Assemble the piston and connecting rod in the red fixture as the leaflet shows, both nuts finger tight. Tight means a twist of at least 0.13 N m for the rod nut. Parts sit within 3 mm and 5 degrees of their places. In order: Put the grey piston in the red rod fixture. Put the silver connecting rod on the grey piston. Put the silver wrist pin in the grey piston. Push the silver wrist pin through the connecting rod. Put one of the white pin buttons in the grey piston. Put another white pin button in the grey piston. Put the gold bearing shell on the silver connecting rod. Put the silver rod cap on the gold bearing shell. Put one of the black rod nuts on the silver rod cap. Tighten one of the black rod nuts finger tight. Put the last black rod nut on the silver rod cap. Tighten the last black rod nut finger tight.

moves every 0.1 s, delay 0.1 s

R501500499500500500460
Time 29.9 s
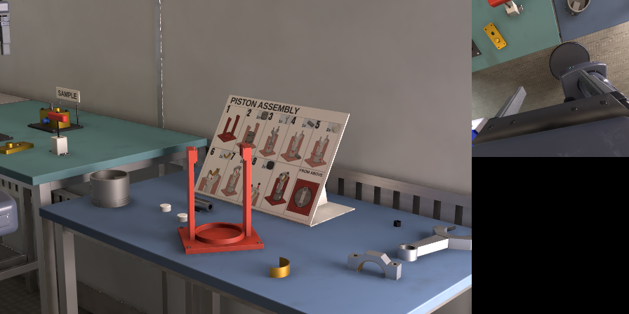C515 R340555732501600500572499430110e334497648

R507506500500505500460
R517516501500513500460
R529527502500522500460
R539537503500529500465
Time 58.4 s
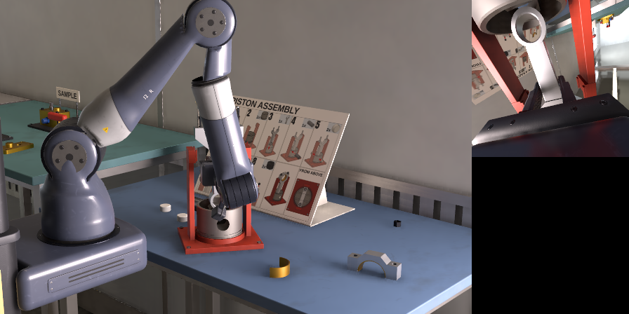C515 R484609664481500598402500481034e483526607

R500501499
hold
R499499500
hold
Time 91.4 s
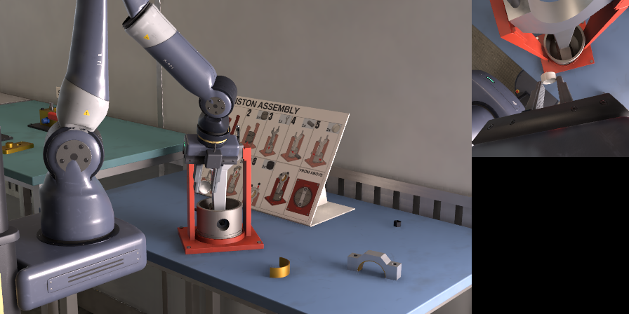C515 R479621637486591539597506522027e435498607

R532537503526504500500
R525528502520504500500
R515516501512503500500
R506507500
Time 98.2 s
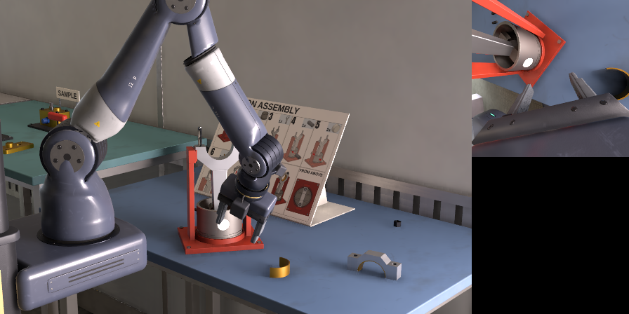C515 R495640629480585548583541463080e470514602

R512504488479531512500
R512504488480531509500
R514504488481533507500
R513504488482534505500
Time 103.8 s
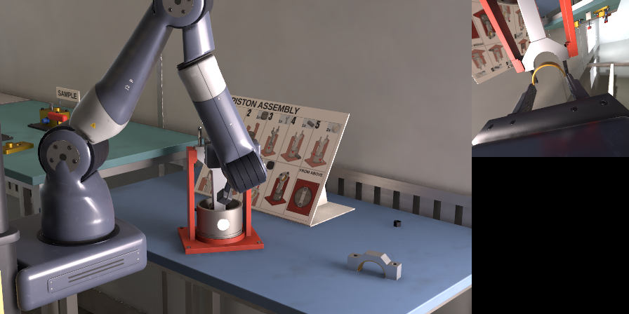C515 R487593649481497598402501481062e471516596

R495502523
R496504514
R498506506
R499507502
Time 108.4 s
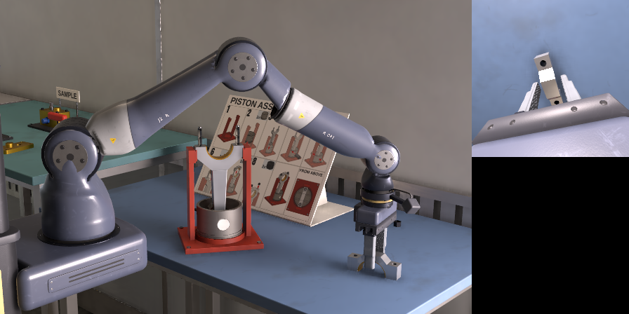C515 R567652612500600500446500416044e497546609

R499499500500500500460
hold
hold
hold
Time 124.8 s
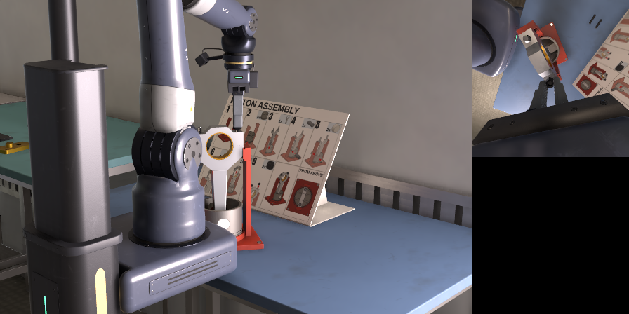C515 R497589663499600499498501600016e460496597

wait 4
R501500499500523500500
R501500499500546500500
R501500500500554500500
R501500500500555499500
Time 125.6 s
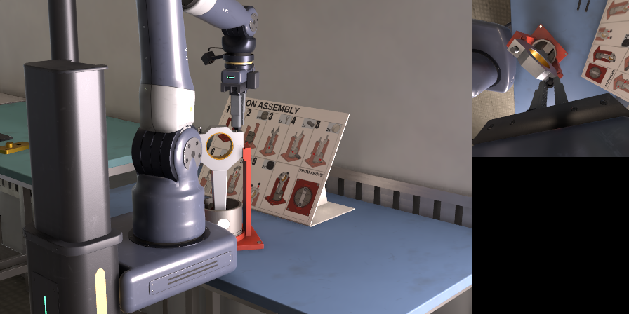C515 R497589663499600499541501591016e460496597

R501500500500554499500
R501500500500555500500
R501500500500555500500
R501500500500555500500
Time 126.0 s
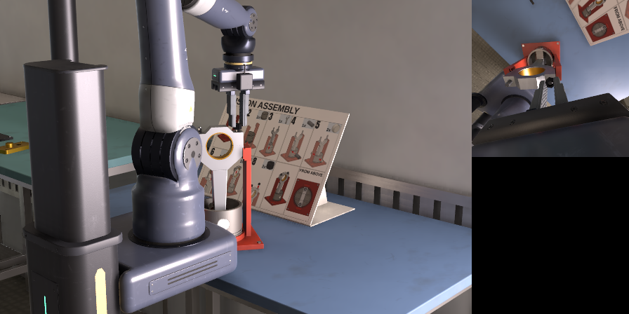C515 R497589663500600500595500532016e459496596

R501500500500555500500
R501500500500556500500
R501500500500555500500
R501500500500555500500
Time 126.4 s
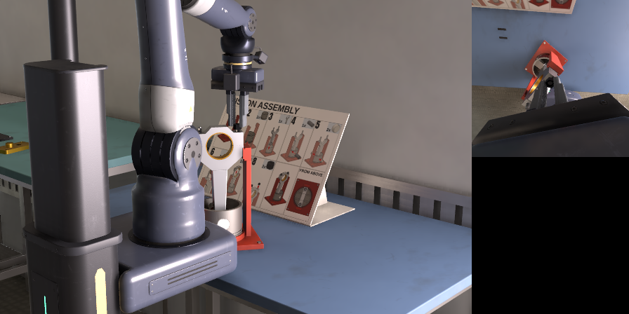C515 R496589663500600500587500451016e459496596

R502500500500555500500
R502500500500556500500
R502500499500555500500
R502500499500556500500
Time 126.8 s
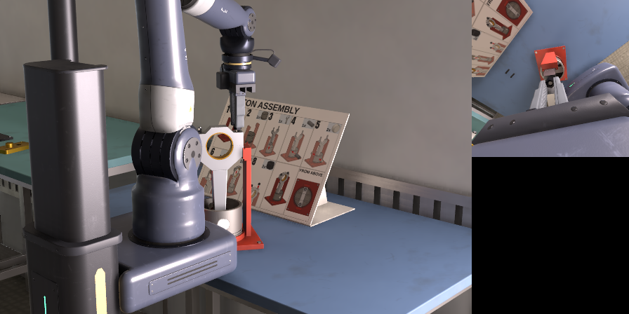C515 R496589663501600500522500403016e459496596

R502500499499555500500
R502500499499556500500
R502500499499555499500
R502500499500555499500
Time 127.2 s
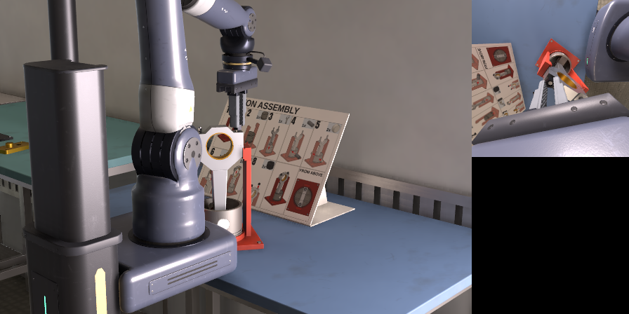C515 R496589663501600499443500418016e459496596

R501500499500555500500
R501500499500555500500
R501500499500555500500
R501500499499551500510
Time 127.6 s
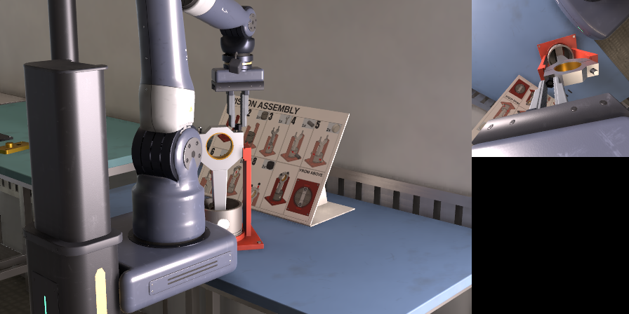C515 R497589663500600499401500487016e459496596

R501500499499532500504
R501500500500508500506
R500498500500478500500
R500497500500454500500
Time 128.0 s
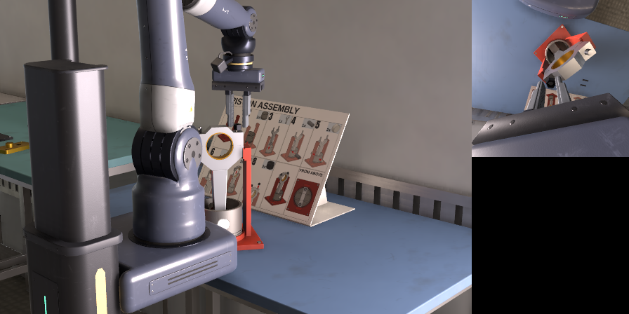C515 R497589663500600499402500520024e460496597

R500498499500443500500
R501499499500442500500
R501500500500442500500
R500500500501442500500
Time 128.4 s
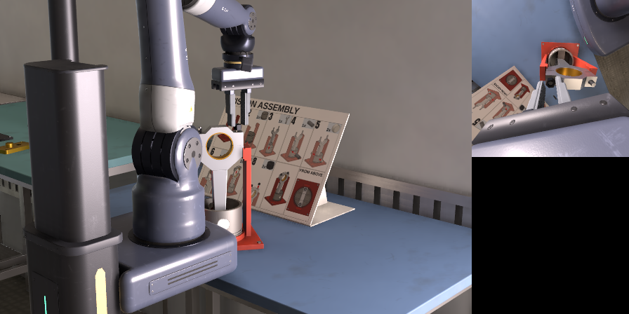C515 R497588663501600498419500441024e459496596

R500500499500442500500
R500499499500443500500
R500500500500443501500
R501500500500442501500
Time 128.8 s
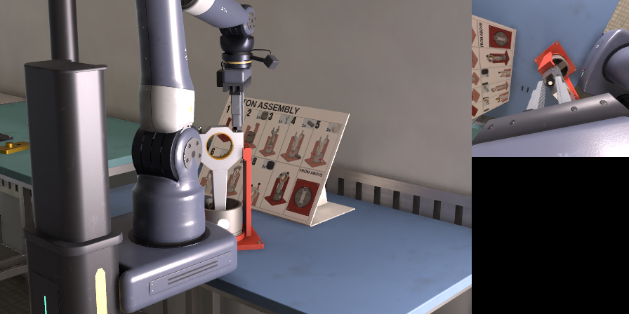C515 R497588663501600500494500400024e459497596

R501500500500443500500
R500500499500441500500
R500500499500441500500
R500500500500443500500
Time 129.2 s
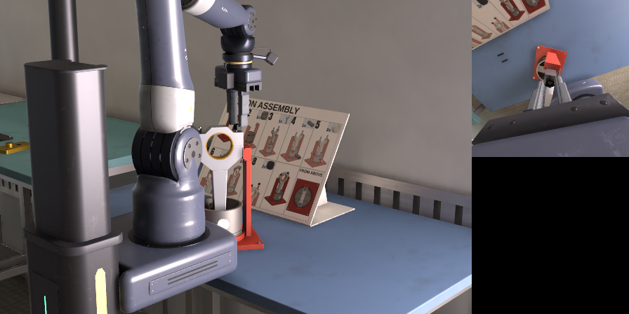C515 R497589663500600500573500432024e459496596

R500499500500443500500
R500499499500442500500
R500500499500442500500
R500500499500442500500
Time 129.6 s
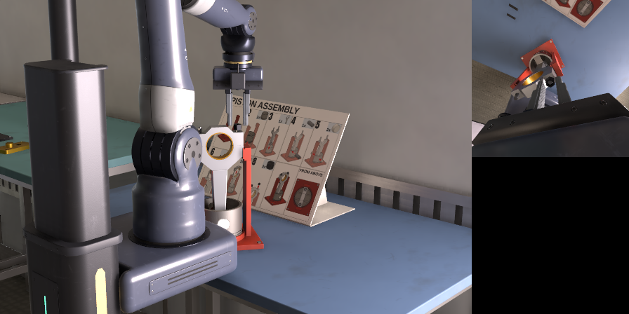C515 R497588663500600500599500512024e459496596

R501500500500443501500
R501500500500442501500
R501500500500442500500
R500500499501441499500
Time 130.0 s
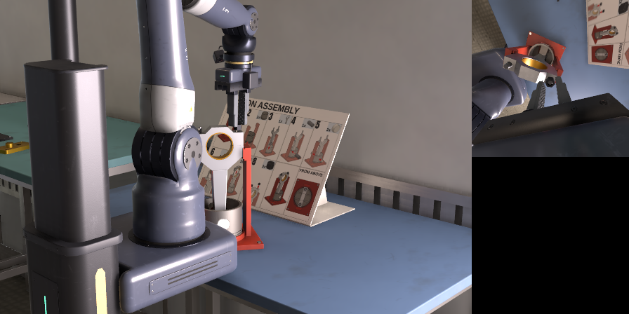C515 R497589663499600499555501584024e459496597

R500500499501443500500
R500500499500447500495
R501501500500466500500
R500501500500487500500
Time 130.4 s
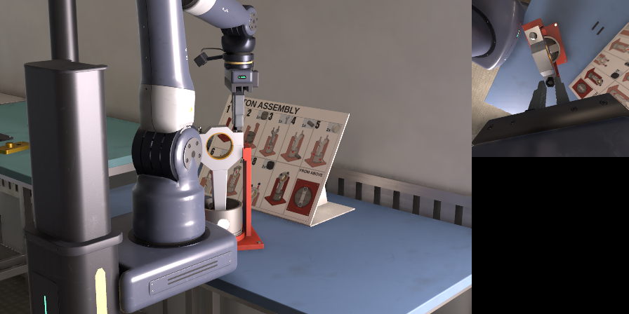C515 R497589663500600499479501598019e459496596

hold
R500500499500500500481
hold
hold
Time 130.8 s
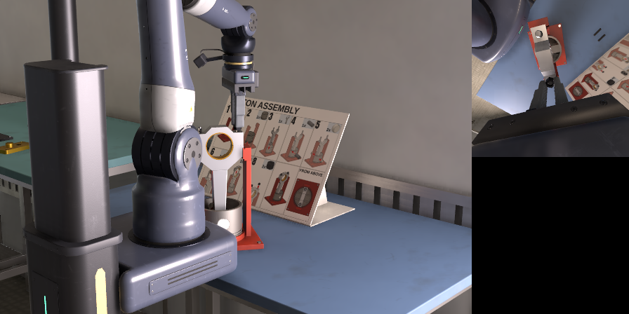C515 R497589663500600499474501596016e460496597

hold
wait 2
R501500499500523500500
R501500500500545500500
R501500500500553500500
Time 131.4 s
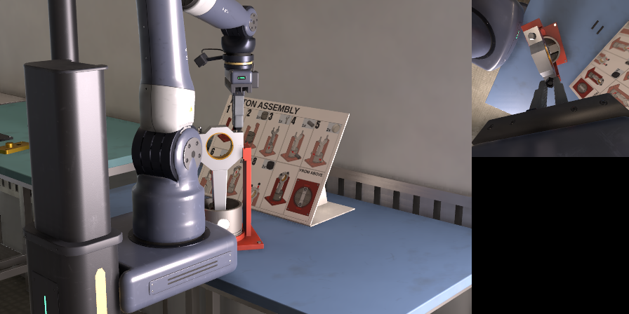C515 R497589663499600499497501600016e459496597

R501500500500553500500
R501500500500554500500
R501500500500554500500
R501500500500553500500
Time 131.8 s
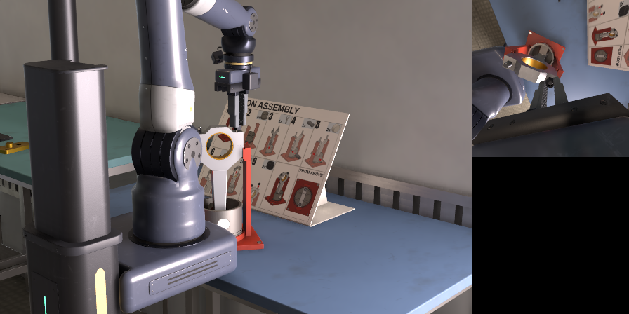C515 R497589663499600500570500572016e459496596

R501500500500553500500
R501500500500553500500
R501500500499554500500
R501500500499554500500
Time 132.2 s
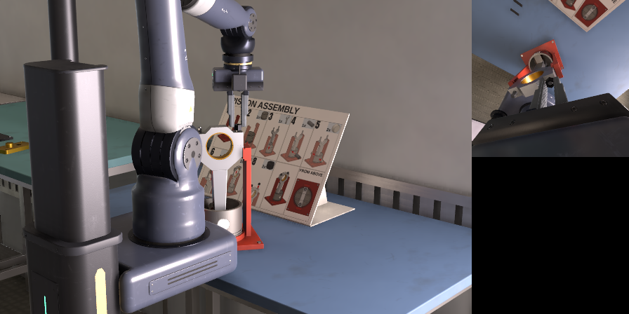C515 R496589663500600500600500499016e459496596

R501500500500553500500
R501500500500553500500
R501500500500553500500
R501500499500553500500
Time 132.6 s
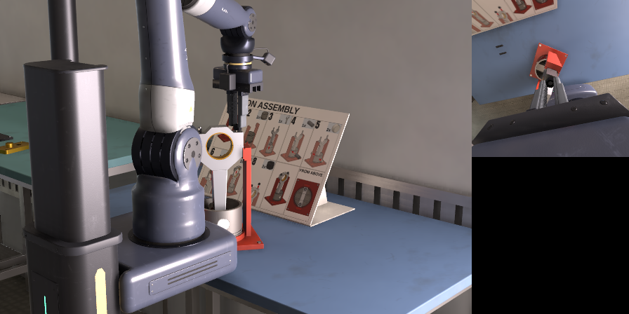C515 R496589663500600500568499427016e459496596

R501500499500553500500
R501500499500554499500
R501500500500553499500
R501500500500554500500
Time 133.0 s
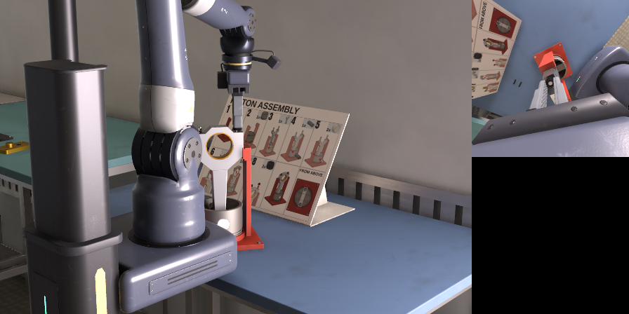C515 R496589663501600499495500400016e459496596

R501500499500554500500
R501500499500553500500
R501500499500553500500
R501500499499553500500
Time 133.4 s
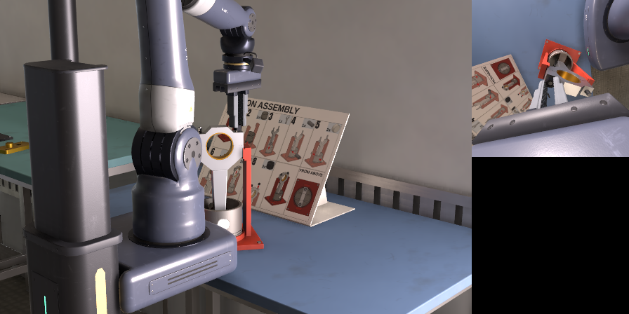C515 R497589663500600499424500435016e459496596

R501500499499553500500
R501500499499553500500
R501500499500550500510
R501500500500531500504
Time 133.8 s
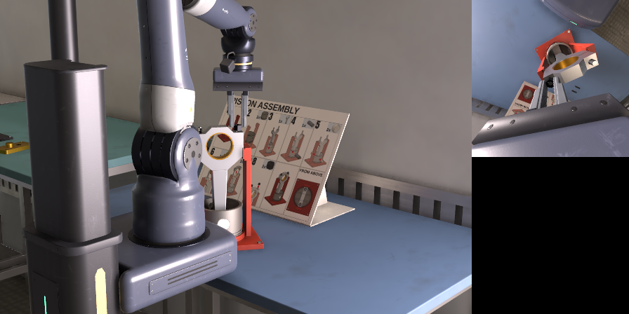C515 R497589663500600499400500509016e460496597

R501500500499507500505
R500498500500477500500
R500497499500453500500
R500498499500443500500
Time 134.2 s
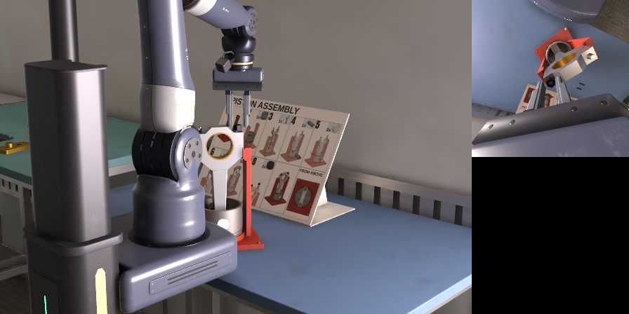C515 R497589663500600499400500502024e460496597

R500499500500442500500
R501500500501442500500
R501500499501442500500
R500500499500442500500
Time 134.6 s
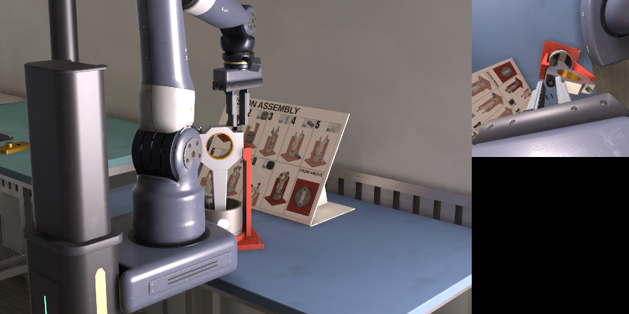C515 R497589663501600499434500425024e459496596

R500500500500442500500
R500500500500443500500
R501499499500443500500
R500499499500442500500
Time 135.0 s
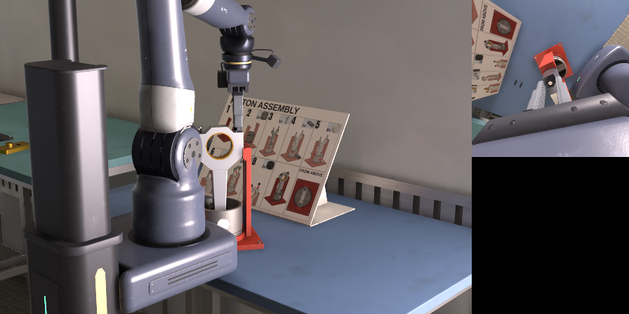C515 R497589663501600500515499401024e459496596

R500500500500442501500
R500500500500441500500
R501500500500443500500
R500500499500442500500
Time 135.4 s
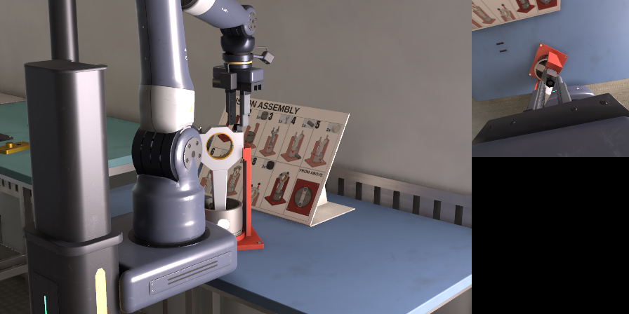C515 R497589663501600500585500447024e459497596

R500500499500441500500
R500500499500443500500
R501500500500443500500
R501500500500442500500
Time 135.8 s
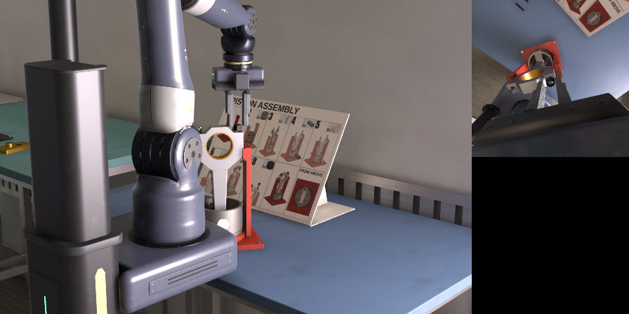C515 R497589663500600500595500532024e459496596

R500499499500442500500
R500499499500442500500
R501500500500443500500
R501501500500442500500
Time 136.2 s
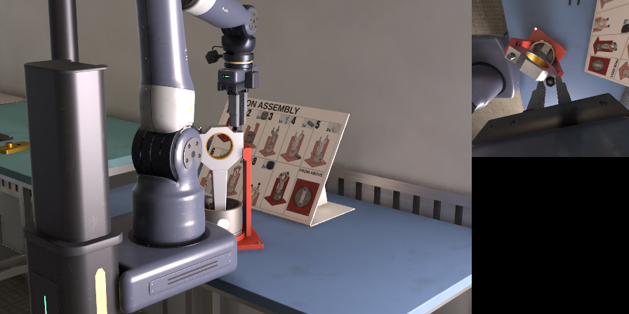C515 R497589663499600499536501593024e459496596

R500501499500446500496
R500501499500466500500
R500501499500488500481
hold
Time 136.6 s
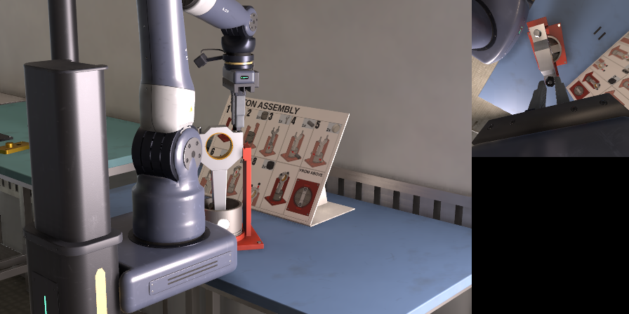C515 R497589663500600499475501597017e460496597

hold
hold
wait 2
R500500500500525501500
R500500500500549500500
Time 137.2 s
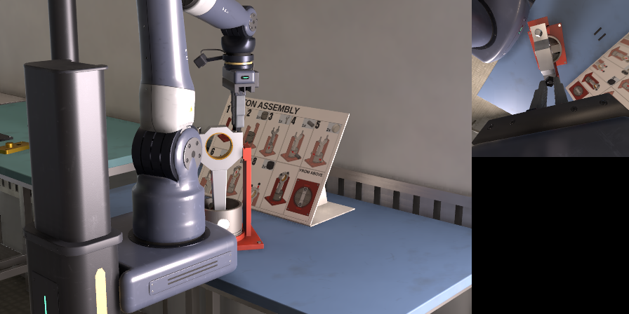C515 R497589663500600499479501598016e460496597

R500500500500556500500
R501500500500557500500
R501500500500559500500
R501500500500558500500
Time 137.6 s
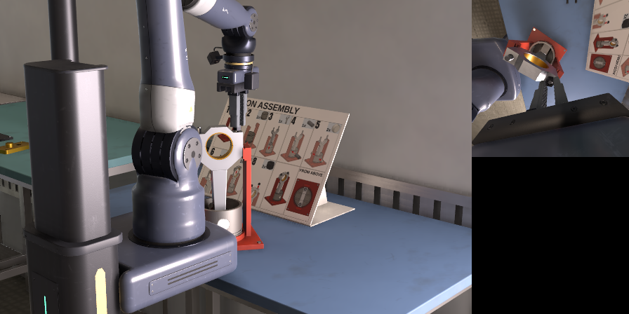C515 R497589663499600499559501581016e459496596

R500500501500559500500
R501500501500558500500
R501500501500558500500
R501500501500558499500
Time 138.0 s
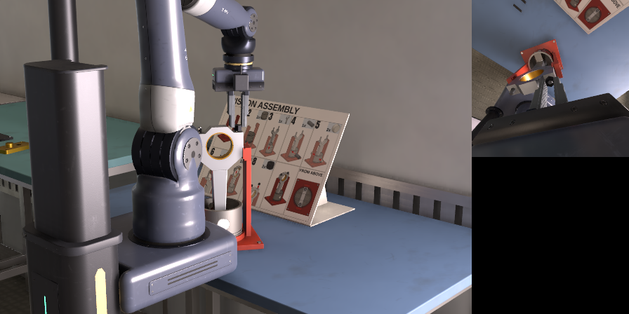C515 R497589663499600500600501506016e459496596

R501500501500558499500
R502500501500558500500
R502500501500558500500
R503500501500558499500
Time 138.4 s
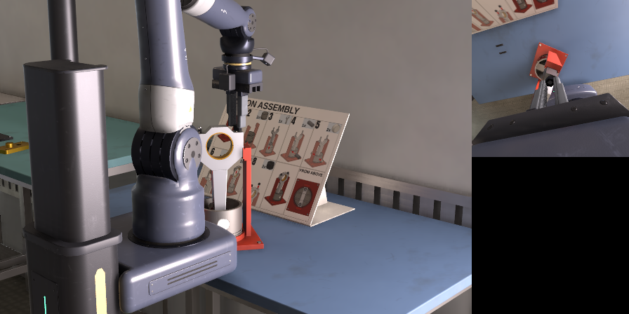C515 R496589663500600500568500427016e459496596

R503500500500558499500
R503500500500558499500
R503500499500558499500
R503500499499558499500
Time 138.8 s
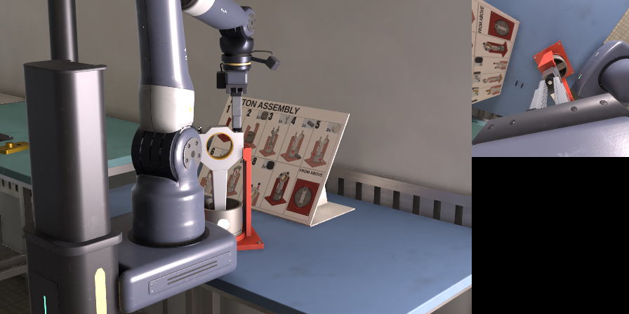C515 R496589663500600500488500401016e459496596

R503500499499557499500
R503500499499557499500
R502500499500558499500
R502500499500559499500
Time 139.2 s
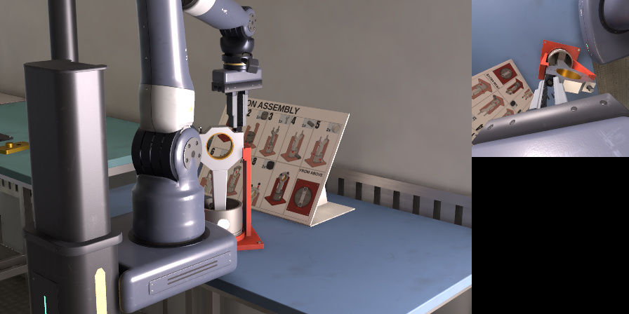C515 R496589663500600499416500445016e460496597

R502500499499557500500
R501500498499553500510
R501500498499534500504
R501500499500508500503
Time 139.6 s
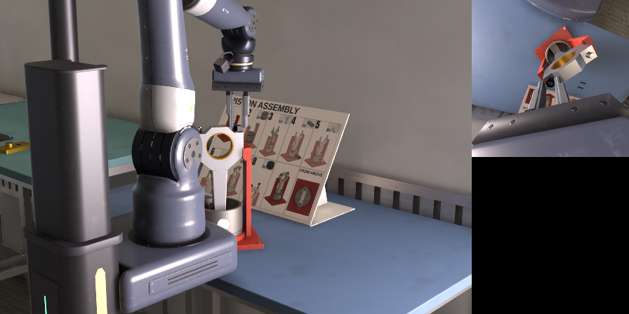C515 R497589663500600498403500522025e460496597

R500499500500478499500
R500497500500454499500
R500497500500443500500
R501499499500442501500
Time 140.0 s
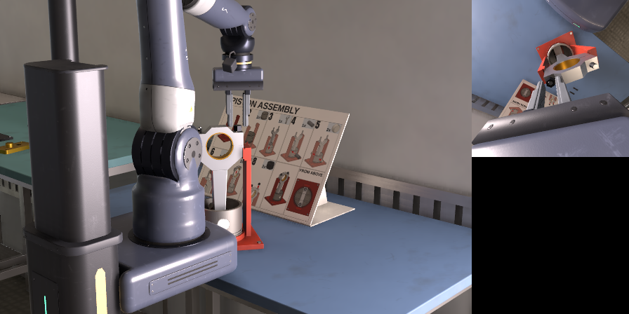C515 R497589663501600498402500481023e460496597

R501500499500442501500
R500500500501441500500
R500499500501441500500
R500499499500442500500
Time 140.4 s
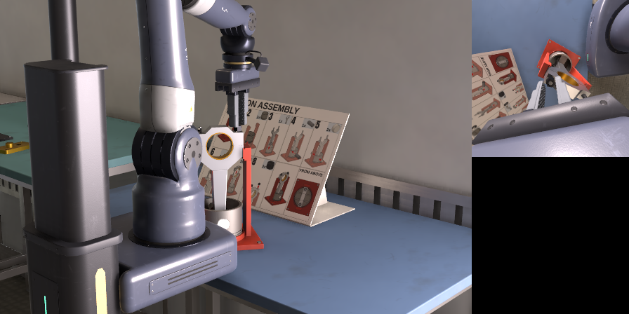C515 R497589663501600499451500413023e459496596

R501500499500441500500
R500500500500442500500
R500500500500443500500
R500500500500442500500
